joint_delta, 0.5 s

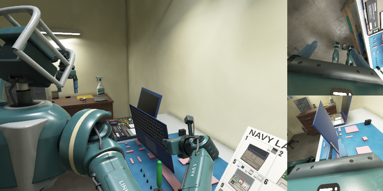R joints 109 136 -102 128 -42 55 -63, 296 -388 166, 72 61 -33, 65 -76 1, 20. L joints 141 37 -123 80 -52 99 -146, 472 250 306, 0 0 -100, 0 -100 0, 110. Torso joints 306. Base. Camera -324 -488 490, 93 31 -21, 31 -95 -1

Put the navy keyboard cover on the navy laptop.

R550524399474527500399480 B500500500
